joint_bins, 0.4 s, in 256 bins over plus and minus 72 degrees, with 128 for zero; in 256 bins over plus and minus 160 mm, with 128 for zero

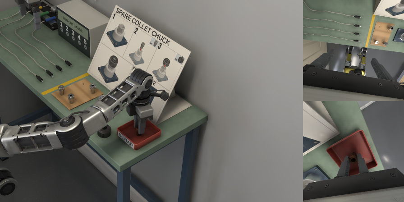R joints 118 46 -110 61 -74 100 -157, 526 -381 39, 0 0 -100, -18 -98 0, 23. L joints 160 14 -132 66 -25 109 -144, 382 129 266, 0 0 -100, 0 -100 0, 110. Torso joints 221. Base. Camera -258 -1436 1221, 48 61 -63, 81 -59 5

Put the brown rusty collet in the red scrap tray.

128 128 128 128 128 128 128 100 128 128 128 128 128 128 128 255 128 128 128 128
